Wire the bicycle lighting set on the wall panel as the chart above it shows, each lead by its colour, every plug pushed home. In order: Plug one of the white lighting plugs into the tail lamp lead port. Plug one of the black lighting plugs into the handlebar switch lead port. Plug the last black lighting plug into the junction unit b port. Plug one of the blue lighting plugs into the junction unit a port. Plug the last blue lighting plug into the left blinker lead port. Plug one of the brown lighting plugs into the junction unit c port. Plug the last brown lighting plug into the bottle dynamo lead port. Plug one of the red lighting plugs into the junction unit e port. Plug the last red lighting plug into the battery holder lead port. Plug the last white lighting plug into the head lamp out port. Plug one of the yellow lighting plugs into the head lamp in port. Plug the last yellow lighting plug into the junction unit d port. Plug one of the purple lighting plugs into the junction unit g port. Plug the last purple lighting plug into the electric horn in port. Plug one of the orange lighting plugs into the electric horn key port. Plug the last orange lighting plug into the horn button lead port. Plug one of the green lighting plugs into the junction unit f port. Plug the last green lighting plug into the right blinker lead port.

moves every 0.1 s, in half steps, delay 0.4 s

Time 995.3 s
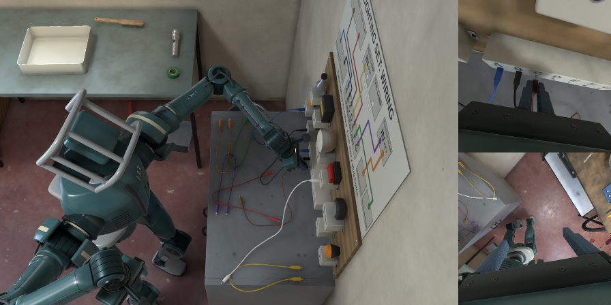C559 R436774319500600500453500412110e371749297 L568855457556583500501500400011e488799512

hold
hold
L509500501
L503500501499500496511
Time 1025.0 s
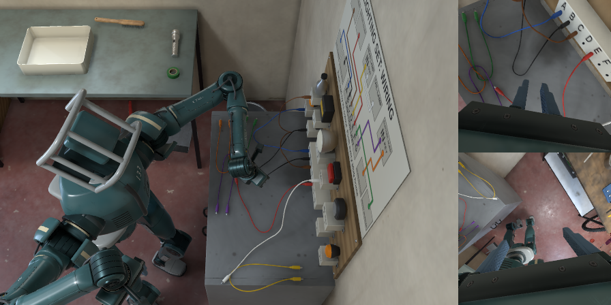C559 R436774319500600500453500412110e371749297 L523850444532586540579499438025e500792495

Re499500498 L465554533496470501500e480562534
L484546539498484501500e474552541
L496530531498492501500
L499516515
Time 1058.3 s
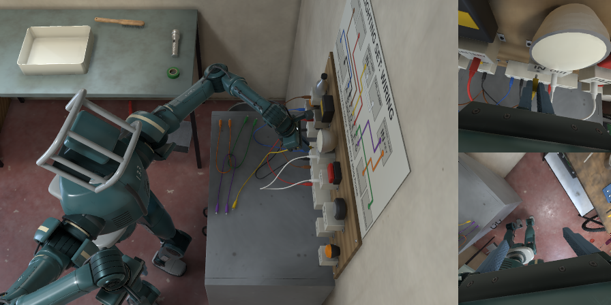C559 R436774319500600500453500412110e371749297 L566822457557582500500500400011e488795511

hold
hold
hold
hold
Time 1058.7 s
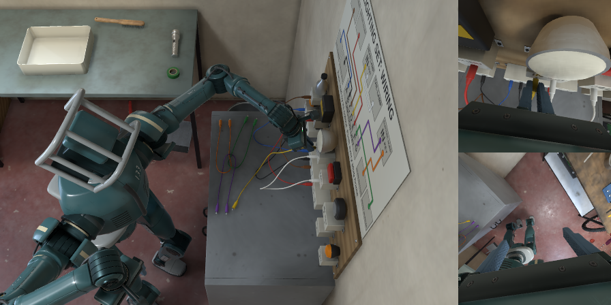C559 R435774319500600500453500412110e371749297 L569822457555584500500501400011e490795509

hold
L511500501
L502500499500500494511
hold
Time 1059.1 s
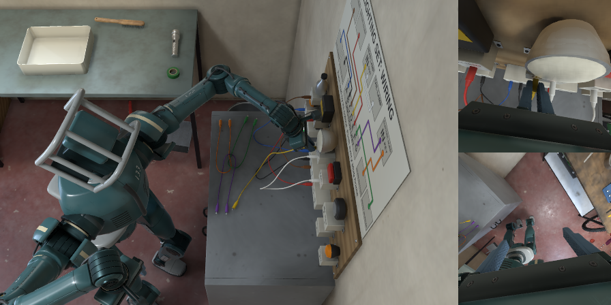C559 R435774319500600500453500412110e371749297 L569822457555584500500500400011e490795509

L498500501
hold
L496496499
L481484500
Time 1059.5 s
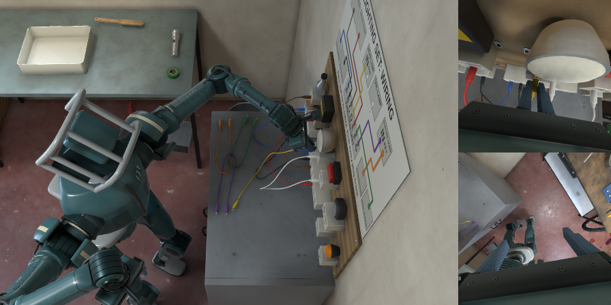C559 R436774319499600500453500412110e371749297 L570822457556583500500501400020e489795510

L460468499500504500500
L431462496500516500500
L412470490500532500500
L418496484500550500500
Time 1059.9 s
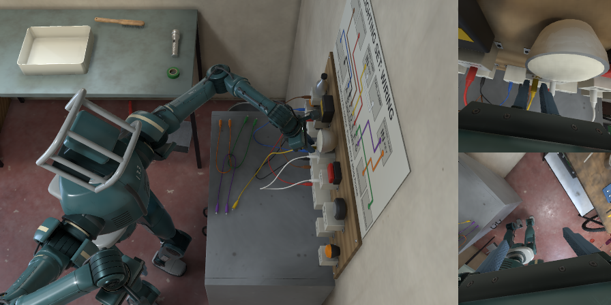C559 R436774319499600500453500412110e371749297 L569821457557582500500501400022e489795510

L433522478501562502503
L443538475501566502500
L445544476498566501500
L445548476498566501500
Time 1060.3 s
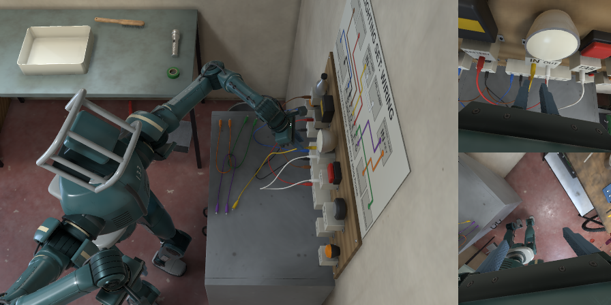C559 R436774319499600500453500412110e371749297 L556815456557582494488501401022e483795515

L446548478500566500500
L446552478500566500500
L445556481501566502500
L443560481500564500500e489508506
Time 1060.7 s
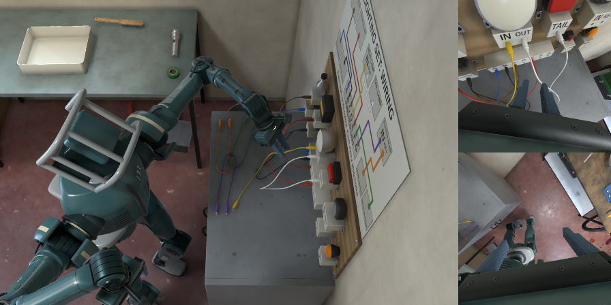C559 R436774319499600500453500412110e371749297 L542822450546582466440500420025e470798524

L444562483500566500500e498508501
L444566483500566500500e507504496
L444568485500566500500e516500492
L442574486502566499500
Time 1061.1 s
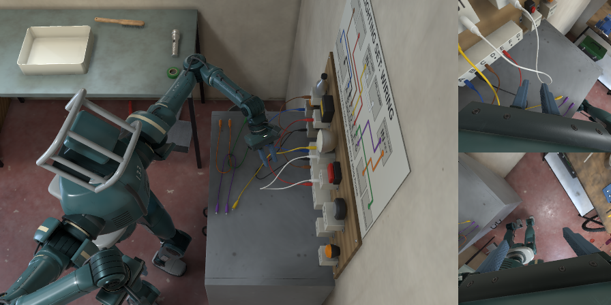C559 R436774319500600500453500412110e371749297 L531833445525582449410500457025e466799527

L442578484502566499503
L442582478500560500500
L444582471498552501500
L452570466499536498500e542506473
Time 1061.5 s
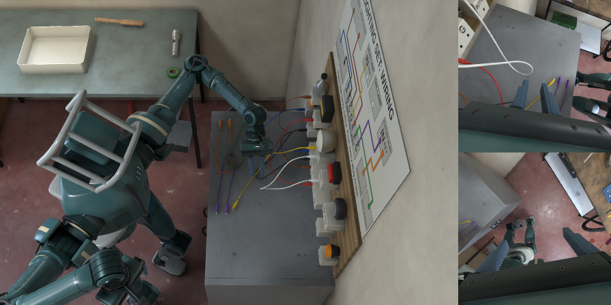C559 R436774319500600500453500412110e371749297 L521845442501582443400499497025e467800526

L463552466499518498500e535504478
L478530474500506500500e523500486
L489516485500502500500
hold
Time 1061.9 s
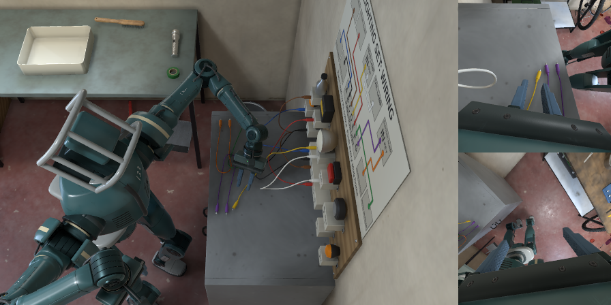C559 R436774319500600500453500412110e371749297 L508864436475582448410499543028e477802520

hold
hold
hold
hold
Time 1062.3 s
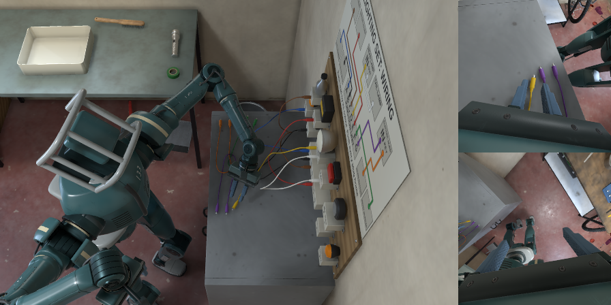C559 R436774319499600500453500412110e371749297 L504871430472582450412500548028e481802518

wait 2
L497518492
L495536487
L496542489
L498536494
L499526498
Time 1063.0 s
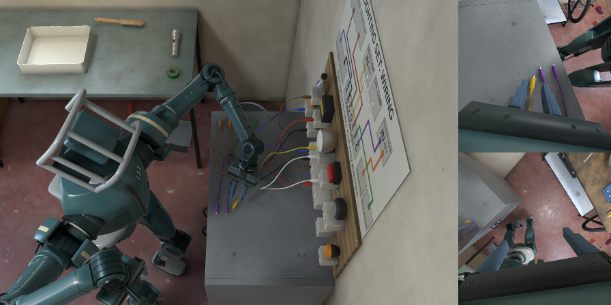C559 R436774319500600500453500412110e371749297 L504872430473582449412500547028e481802517

L501516502
L503508501
L500504500
hold
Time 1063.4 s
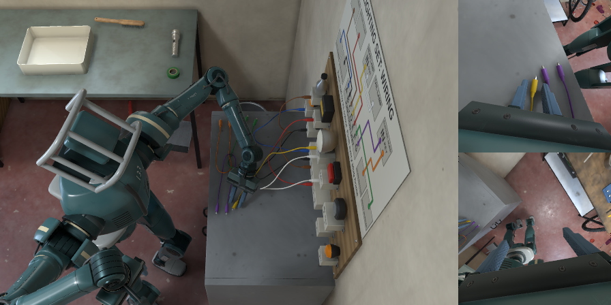C559 R436774319500600500453500412110e371749297 L503879428472582450412500548028e484804515

L500504500500500500472
hold
hold
hold
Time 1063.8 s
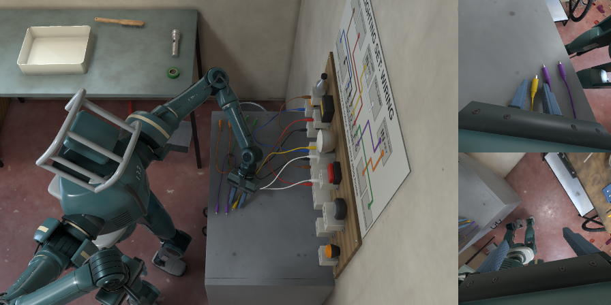C559 R436774319500600500453500412110e371749297 L503880429472582449412500548028e484804515

hold
hold
hold
hold
